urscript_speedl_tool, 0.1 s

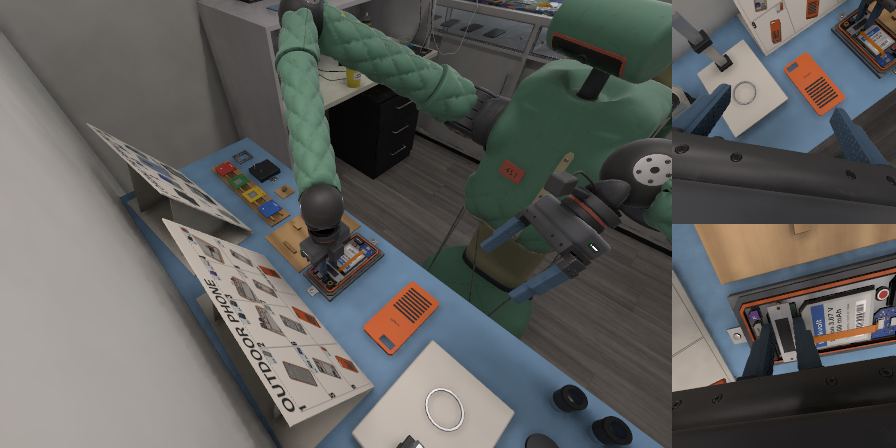R -43 625 410, 0 100 0, 74 0 67, 21. L 251 416 263, -65 73 -19, 6 29 95, 110. Base. Camera 1483, -3 75 66, 100 4 0

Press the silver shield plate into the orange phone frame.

speedl(in_tool([0.006, 0.001, 0.007, 0.00, 0.00, 0.00]), a=5) # right
rq_move(211) # right
speedl(in_tool([0.000, 0.000, 0.000, 0.00, 0.00, 0.00]), a=5) # left
rq_move(0) # left
set_base([0.000, 0.000, 0.00])
